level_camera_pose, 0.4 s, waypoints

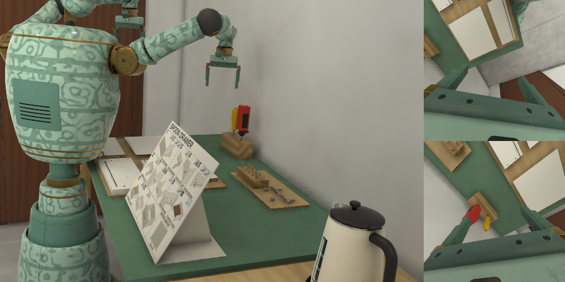R 63 326 1947, -1 100 0, -100 -1 5, 110. L -343 205 2076, 1 100 0, -96 0 27, 110. Base. Camera 644, 2 28 96, 100 -7 0
R516581737499600500400499505110 L414551769501600500404500527110 B500500500

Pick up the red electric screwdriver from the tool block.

R542598746500600499406499467068
